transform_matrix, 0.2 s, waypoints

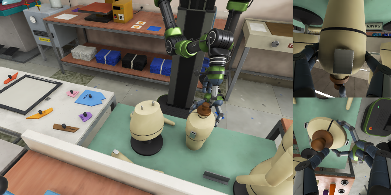R 602 158 258, 0 0 -100, -97 -22 0, 66, tips 0 -41 145, 12 43 146, -12 42 147. L 630 161 149, 89 -27 -36, 29 96 0, 99, tips 0 58 145, 12 -58 147, -12 -59 147. Base. Camera 1229 81 742, -72 -23 -65, -31 95 1
right matrix: 0.224 -0.975 -0.004 0.602 -0.975 -0.224 0.003 0.158 -0.004 0.004 -1.000 0.258; gripper: 0.066; thumb: 0.000 -0.041 0.145; index: 0.012 0.043 0.146; middle: -0.012 0.042 0.147
left matrix: -0.349 0.294 0.890 0.630 0.106 0.956 -0.274 0.161 -0.931 -0.002 -0.364 0.149; gripper: 0.099; thumb: 0.000 0.058 0.145; index: 0.012 -0.058 0.147; middle: -0.012 -0.059 0.147
base: 0.000 0.000 0.000

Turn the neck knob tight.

right matrix: 0.221 -0.975 -0.004 0.611 -0.975 -0.221 0.003 0.159 -0.004 0.003 -1.000 0.258; gripper: 0.073; thumb: 0.000 -0.047 0.145; index: 0.012 0.043 0.147
left matrix: -0.358 0.292 0.887 0.630 0.109 0.956 -0.271 0.161 -0.927 0.000 -0.374 0.144; gripper: 0.084; thumb: 0.000 0.018 0.142; index: 0.012 -0.028 0.146; middle: -0.012 -0.025 0.146
